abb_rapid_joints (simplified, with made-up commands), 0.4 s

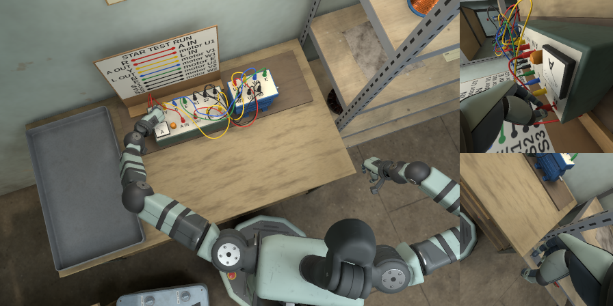R joints 117 64 54 127 58 6 -63, 383 -257 972, -28 -16 -94, 81 49 -33, 17, tips 13 18 104, 13 60 105, 5 36 63, -8 34 56. L joints 102 70 21 65 -29 -18 -132, 551 565 943, 65 39 -65, -54 84 -4, 0, tips 12 -31 105, 13 -49 106, 5 -38 53, -8 -36 47. Torso joints 814. Base. Camera 96 211 2268, 24 3 -97, 11 -99 0
T_ROB_R: MoveAbsJ [117.5,64.5,53.5,127.0,58.1,5.6,-62.6], v10, fine, tool0;
T_ROB_R: g_MoveTo 17.4;
T_ROB_R: Set_thumb [12.6,18.4,104.4];
T_ROB_R: Set_index [12.6,60.4,105.1];
T_ROB_R: Set_middle [5.0,36.3,62.8];
T_ROB_R: Set_ring [-8.3,33.6,55.5];
T_ROB_L: MoveAbsJ [102.0,69.9,20.8,65.0,-29.3,-18.3,-132.2], v10, fine, tool0;
T_ROB_L: g_MoveTo 0.0;
T_ROB_L: Set_thumb [12.0,-31.0,104.5];
T_ROB_L: Set_index [13.1,-49.2,105.8];
T_ROB_L: Set_middle [5.4,-37.6,52.8];
T_ROB_L: Set_ring [-8.4,-35.9,46.6];
Set_torso [813.8];
Set_base [0.0,0.0,0.0];

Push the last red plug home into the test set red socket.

T_ROB_R: MoveAbsJ [117.5,64.3,53.6,126.9,58.1,5.6,-62.5], v10, fine, tool0;
T_ROB_R: g_MoveTo 17.5;
T_ROB_R: Set_thumb [12.7,18.3,104.4];
T_ROB_R: Set_index [12.5,60.4,105.1];
T_ROB_R: Set_middle [5.7,36.3,63.2];
T_ROB_R: Set_ring [-8.3,33.4,55.6];
T_ROB_L: MoveAbsJ [99.5,69.2,22.1,62.7,-30.3,-19.1,-130.8], v30, fine, tool0;
T_ROB_L: Set_thumb [16.3,-51.6,95.7];
T_ROB_L: Set_index [17.2,-27.3,96.0];
T_ROB_L: Set_middle [5.4,-37.7,52.8];
T_ROB_L: Set_ring [-8.4,-35.9,46.5];
Set_base [0.3,-0.1,0.0];
